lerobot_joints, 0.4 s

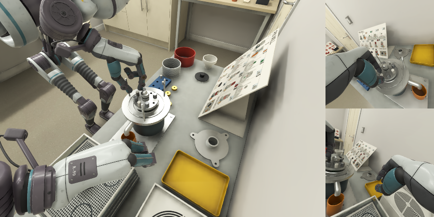R joints -39 115 70 83 153 -41 -51, 857 -357 180, 15 46 -87, 69 58 43, 15, tips 21 40 153, 30 76 154, 6 75 154. L joints 149 3 -104 99 77 -103 140, 706 -162 191, 18 -2 -98, -69 -72 -11, 5, tips 21 -40 153, 24 -77 155, 9 -54 86. Torso joints 285. Base. Camera 978 -442 540, -31 55 -77, 86 50 1
{"right_j1.pos": -39.4, "right_j2.pos": 115.0, "right_j3.pos": 70.1, "right_j4.pos": 82.8, "right_j5.pos": 152.5, "right_j6.pos": -40.7, "right_j7.pos": -51.3, "right_grip.pos": 12, "right_thumb_x.pos": 21.4, "right_thumb_y.pos": 40.3, "right_thumb_z.pos": 153.4, "right_index_x.pos": 29.7, "right_index_y.pos": 75.5, "right_index_z.pos": 154.2, "right_middle_x.pos": 6.0, "right_middle_y.pos": 75.3, "right_middle_z.pos": 154.1, "left_j1.pos": 149.4, "left_j2.pos": 3.2, "left_j3.pos": -103.8, "left_j4.pos": 99.4, "left_j5.pos": 77.5, "left_j6.pos": -102.7, "left_j7.pos": 139.8, "left_grip.pos": 4, "left_thumb_x.pos": 21.2, "left_thumb_y.pos": -39.7, "left_thumb_z.pos": 152.9, "left_index_x.pos": 23.5, "left_index_y.pos": -76.6, "left_index_z.pos": 154.8, "left_middle_x.pos": 8.9, "left_middle_y.pos": -54.3, "left_middle_z.pos": 86.3, "t1.pos": 285.4, "forward.pos": 0.0, "left.pos": 0.0, "turn_left.pos": 0.0}

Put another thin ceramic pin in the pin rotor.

{"right_j1.pos": -39.3, "right_j2.pos": 115.1, "right_j3.pos": 70.0, "right_j4.pos": 82.8, "right_j5.pos": 152.4, "right_j6.pos": -40.7, "right_j7.pos": -51.2, "right_grip.pos": 12, "right_thumb_x.pos": 21.6, "right_thumb_y.pos": 40.3, "right_thumb_z.pos": 153.4, "right_index_x.pos": 29.7, "right_index_y.pos": 75.5, "right_index_z.pos": 153.9, "right_middle_x.pos": 6.0, "right_middle_y.pos": 75.6, "right_middle_z.pos": 154.4, "left_j1.pos": 151.4, "left_j2.pos": 4.4, "left_j3.pos": -102.7, "left_j4.pos": 99.6, "left_j5.pos": 78.4, "left_j6.pos": -102.4, "left_j7.pos": 137.0, "left_grip.pos": 8, "left_thumb_x.pos": 21.2, "left_thumb_y.pos": -36.7, "left_thumb_z.pos": 152.9, "left_index_x.pos": 22.6, "left_index_y.pos": -80.3, "left_index_z.pos": 154.8, "left_middle_x.pos": 8.9, "left_middle_y.pos": -54.2, "left_middle_z.pos": 91.6, "t1.pos": 285.3, "forward.pos": 0.0, "left.pos": -0.1, "turn_left.pos": 0.0}
